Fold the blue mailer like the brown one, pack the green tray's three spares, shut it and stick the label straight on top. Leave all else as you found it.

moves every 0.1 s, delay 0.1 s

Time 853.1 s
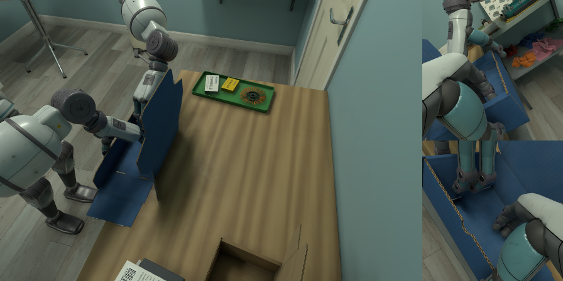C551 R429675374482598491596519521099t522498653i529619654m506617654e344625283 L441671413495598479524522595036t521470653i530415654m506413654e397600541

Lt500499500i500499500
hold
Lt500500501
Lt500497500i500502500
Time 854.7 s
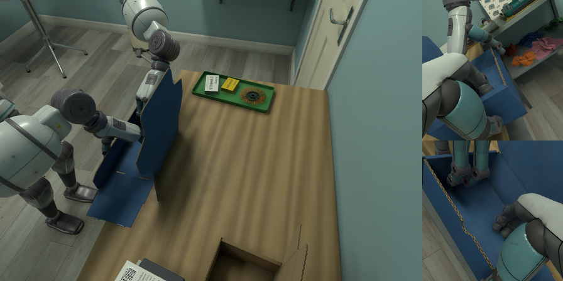C551 R429675374482598491596519521099t521498653i529619654m506617654e344624282 L443671415494597477524523594013t522458652i530425653m506424652e396599542

L501494502496500501500t501482494i499510497m500504499
L501494502496500501500t501481494i499511497
L501495501496501501500t502481494i500512496m500505499
L501496501497500501500t502481494i500513496m500506499
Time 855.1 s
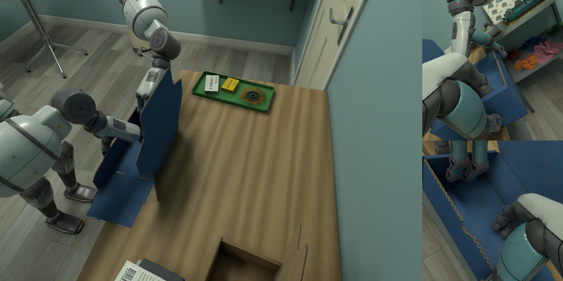C551 R429675374482598491596519521099t521498653i529619654m506617654e344624282 L443670416493596473524528593009t521455651i529427653m506425652e394600544

L501497501497500501500t502480493i500515495m500507499
L501497500497500501500t502478492i500516494m500507498
L501498501497500501500t502476491i500516494m501508497
L501498501497500501500t502475490i499517493
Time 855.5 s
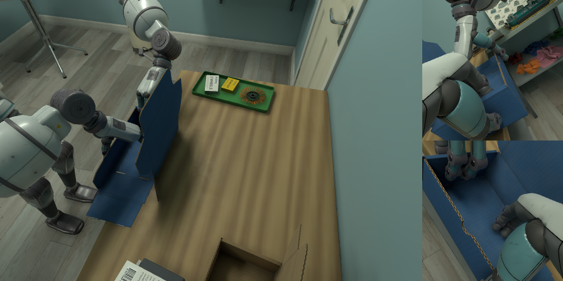C551 R429675374482598492596519521099t521498653i529618654m506617654e344624282 L443669416492595469524532592006t522455652i530429654m506428653e393602544

Lt503474490i499518493m501509496
hold
Lt503472489i499519492m500510496
hold
hold
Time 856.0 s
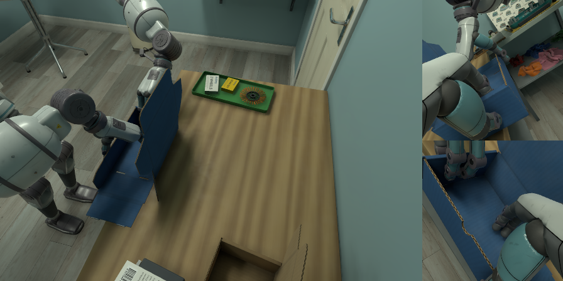C551 R429675374482598491596519521099t521498653i529618654m506617654e344624282 L443669416492594467523534591005t522454652i529429654m506428653e392602544

R498509498t500506501i500493501m500498500 L501500500t502478491i500515494m500508496
R498506498t500511501i500490501m500497500 L501504500t502482494i500512496m500507497
R496489498499498505500t500514501i500487501m500496500 L501504500t501485495i500510496m500506497
R495467499500494503500t500512501i500488502m500497500e510482493 Lt501487496
R497450501502491501500t500511500i500491501m500494500 Lt500489496i500510496m500505497
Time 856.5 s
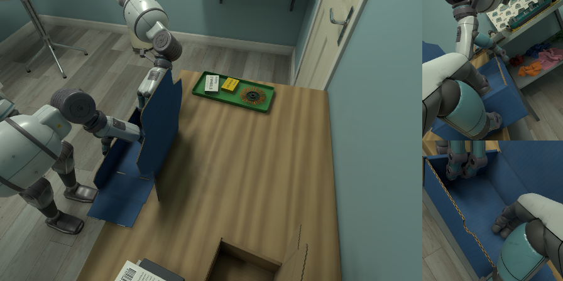C551 R428672374480598491595521523081t522509654i529608655m506613654e345622281 L443670416492594467524534591006t522454652i530428654m506428653e392603544

R499448503503488500500t500508500i500493500m500493500 Lt500489497i500509497m500505498
R504463506505487498500t500495499i501502499m500499500 Lt500490497i500508497
R506483505504491498500t500495499i501501499m500498500
Rt500499499i500498500m500495500 Lt501491497
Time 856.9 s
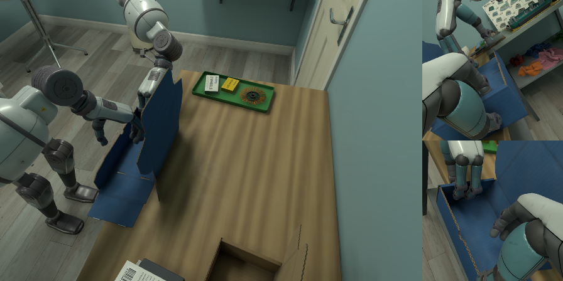C551 R429654376485599493590517540073t522513654i530604655m506608654e347615278 L443670416492594467523534591006t521455652i530428654m505427653e392603544

R501500500t500504500i500495500m500495500
Rt500505500i500496500m500495500
Rt500501500i500499500m500499500 L500500500
Rt500505500i500497500m500498500
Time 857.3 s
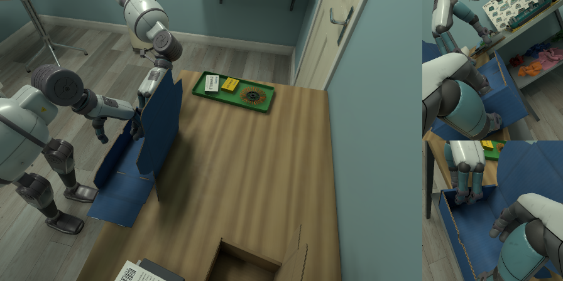C551 R429653376484599494590517541065t522515653i530600655m506602654e347615278 L443670416492594467523534591007t521455652i530428654m505428653e392603544

Rt500510499i500493499m500497499
Rt500513499i500491499m500495499
Rt500511499m500494500
R503500502501497499500t499493501i500506501m500500501 Lt500491498i500507498
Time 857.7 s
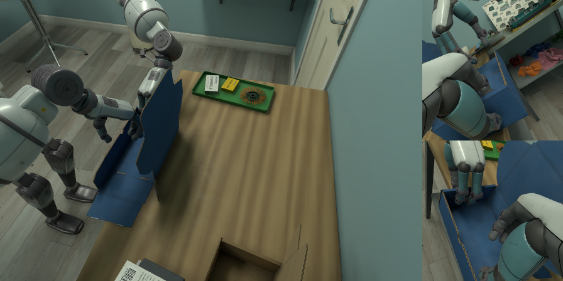C551 R429653376484599494590517541046t522528652i530591654m506598654e347615278 L443670416492594467523534591007t521455652i530428654m505428653e392603544

R508498506504491497500 L499501500m501505497
R512497508506487495500
R513497508507486494500 L499501500
R513497508507486495500 L499501500
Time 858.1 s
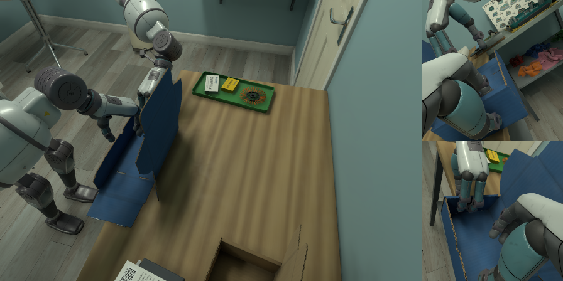C551 R434652379491600498582508556061t521518654i530599655m506599655e347615278 L443670416492594467523534591007t521455653i530428654m506427653e392602544

R513497508508486495500 L498501500
R516497510509484494500
R521499513511480492500
R524502517513478490500
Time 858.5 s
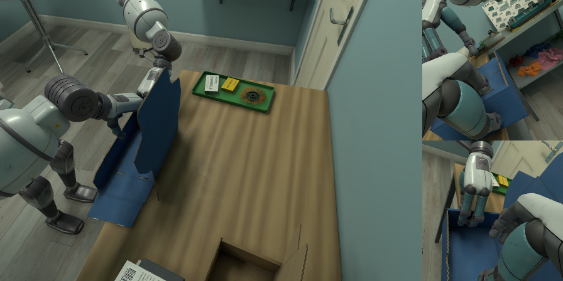C551 R441651384499600510566493575061t521517654i530599655m506599655e348616279 L442670416492594467523534591007t521455653i530428654m506428653e392602544

R524507521516479489500
R520514526520485487500
R514522530523493486500
R508528528521498488500
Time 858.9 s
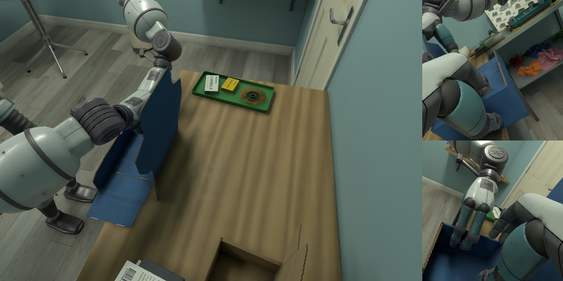C551 R450656396512592537544461581061t521517654i530599655m506599655e346627286 L442670416491594467523534591007t521455653i530428654m506427653e392602544

R504527519515500492500
R503523509508501495500 Lt500493498
R501518504
R500514500e497504502
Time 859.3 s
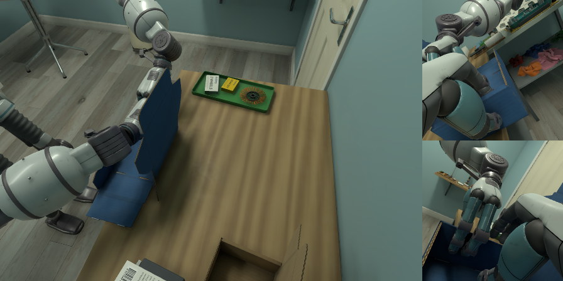C551 R452665402520584550540447574062t521517654i530599655m506600654e340639294 L442670416492594467523534591007t521455653i530428654m506428653e392602544

R499513498
R499515498m499497500 L500502500
R499516498m499494501
R500516499m499491501
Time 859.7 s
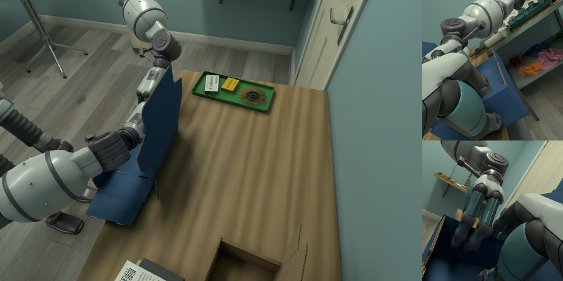C551 R451667401522583552539444573067t521517654i530601655m507607654e338640294 L442670416492594467523534591007t521455653i530429654m506428653e392603544

hold
Ri500497500m499486500
Ri500496499m499484499
Rm499483499
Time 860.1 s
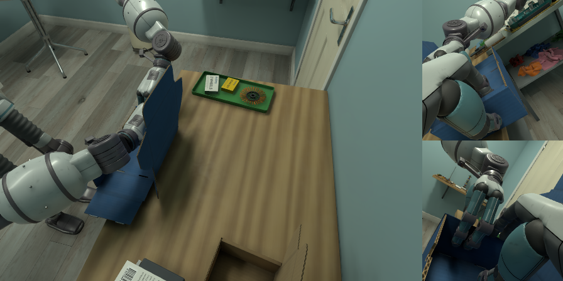C551 R451667401523582552538443573067t521517654i530601655m507608655e337641294 L442670416492594467523534591007t521455653i530429654m506428653e392603544

R501515500i500495500m498481499
R500518499m498480499
R500520499m499479498
R501520499i501495500m499477498 Lt502492498i499506498
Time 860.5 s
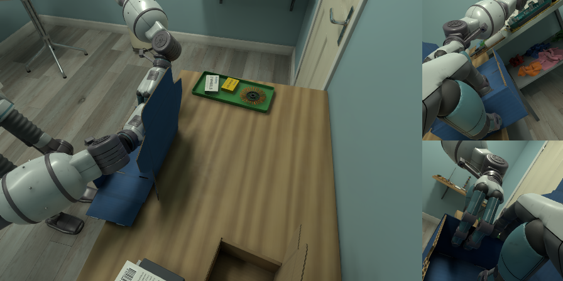C551 R451667400523581553538442572066t521517654i529601655m506607655e337641294 L442670416492594467523534591007t521455653i530429654m506428653e392603544

R501520500m499476498
Rm499474498
Ri501494500m499473497
R501521500m499472496
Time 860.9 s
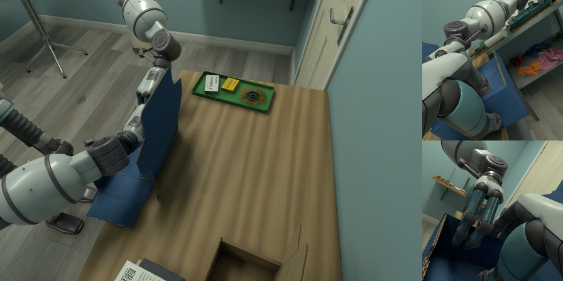C551 R451667400524581554537441572066t521517654i530600655m506606655e336642295 L442670416492594467523534591007t521455653i529428654m506428653e392603544

R501524499m499471496
R500527498m499470495
Rm499468495
Rm499466494
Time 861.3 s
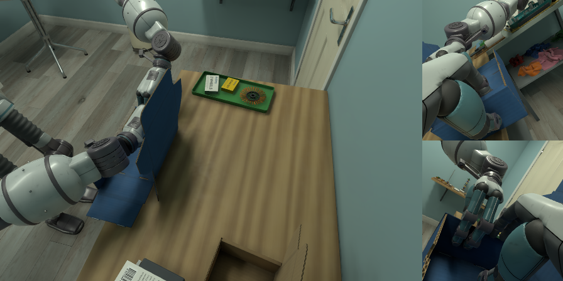C551 R451667400525580555537440571066t521517654i530601655m506607655e335642295 L442670416492594467523534591007t521455653i529428654m506427653e392603544

Ri500493499m499465493
Rm500464492
R501522500i500493499m500463492
R501513502m500462491 L501503500
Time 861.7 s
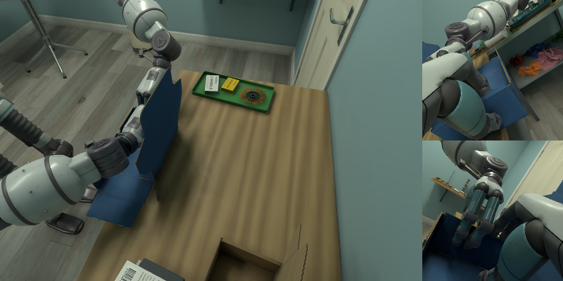C551 R451667400525580555536440571065t521517654i530600654m506606655e335643295 L442670416492594467523534591007t521455653i529428654m506427653e392603544

R501503503i500493500m500462491
R501497503
R501492501i500499500m501494498
R500491499i500501500m500522506
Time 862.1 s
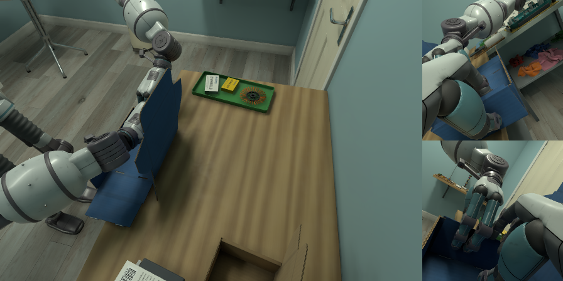C551 R451665401521583551540445574045t521517654i530594654m505572647e339639293 L442670416491594467524534591007t522455653i529428654m506427653e392603545

R499495497i500504500m500526507e504490493
R499502498m501516504
R500506499i500502500m501508501
R500510500
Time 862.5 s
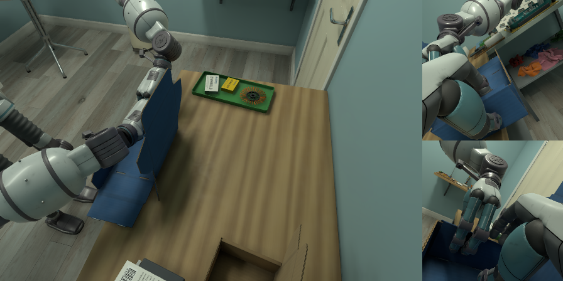C551 R451664400520585550540447574060t521517654i530598654m506597654e339637292 L442670416492594467524534591007t522455653i529428654m506428653e392603545

R500512499
R500512498
R499512497
R499513497
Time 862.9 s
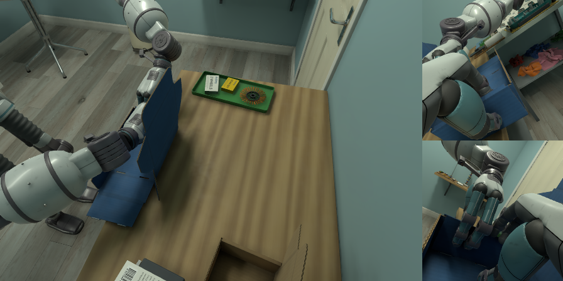C551 R451667399520584550540446574064t521517654i530604654m506599654e338639292 L442670416492594467524534591007t522455653i529428654m506428653e392603545

R500513498i499494500
Ri499490501
Ri499487501
Ri499485500
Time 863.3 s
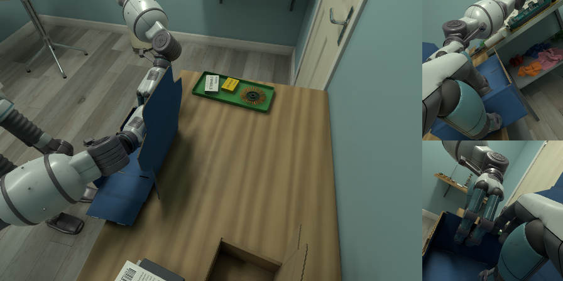C551 R450668399520583552539445573066t521517654i531608655m506599654e337640293 L442670416492594467523534591007t521455653i529428654m506428653e392603545

Ri499483500
R501511500i498482499
R500515499i498481499
R500517499i498480499
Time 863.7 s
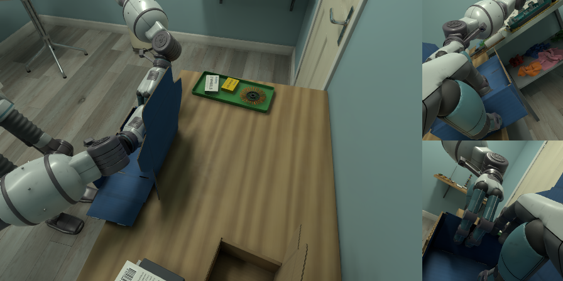C551 R450668399521583552539444573065t521517654i530607655m506599654e336640293 L442670416492594467524534591007t521455653i529428654m506428653e392603544

R501517499i499478498
Ri499476498
Ri499475498
Ri498473497
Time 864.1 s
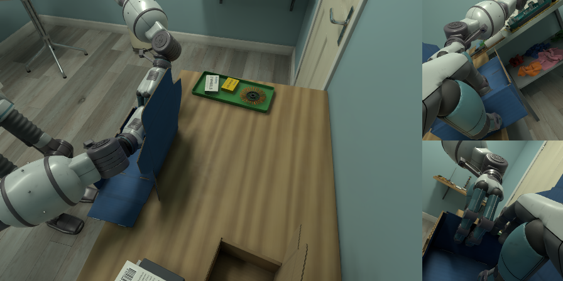C551 R450668398521582553539443572066t521517654i530607655m506599654e336641294 L442670416492594467523534591007t521455653i529428654m506428653e392603544

R501517500i498471497
R501520499i498470496
R501522498i499469496
R501522498i499467496
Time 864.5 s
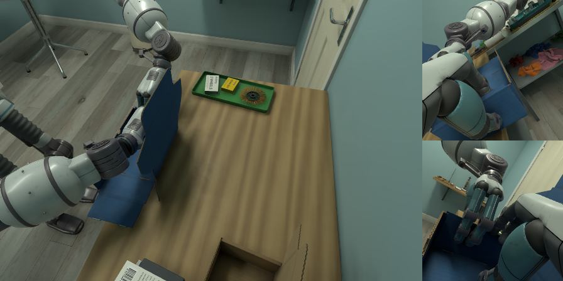C551 R450669398522581554538442572066t521517654i530609654m506599654e335642294 L442670416492594467523534591007t521455653i529428654m506428653e392603544

Ri499464495
Ri498462495
Ri498460494
R502517501i498459493 Lt502486496i500511496m500508497
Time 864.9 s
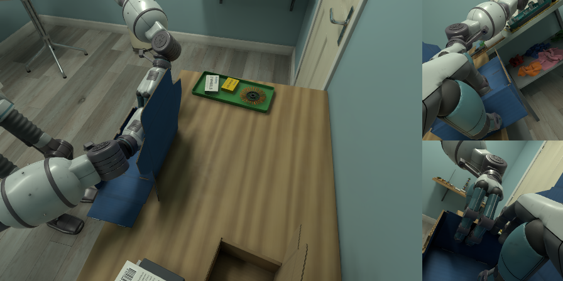C551 R450669398522581555538441571066t521517654i530609654m506599654e335642294 L442670416492594467523534591007t521455653i529428654m506428653e392603544

R503509504493500504500i499457493 Lt504475490i500518492m500511495
R503500506i499457492 L501502501t504472488i500520491m501513494
R503493504 Lt504471488i500521491m501514494
R501490501 Lt504473489
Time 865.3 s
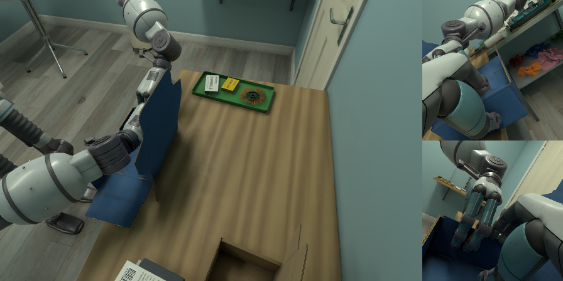C551 R451665401520583553539444573057t521517654i529590654m506598654e338640294 L442670416491594467524534591005t521453652i531429654m507427653e392603545

R500489499e509485491 Li498521491m500515493
R500486502i500518505 Lt504472488
Ri501528507 L501501500497500501500
Ri501527505 L501501501495500501500
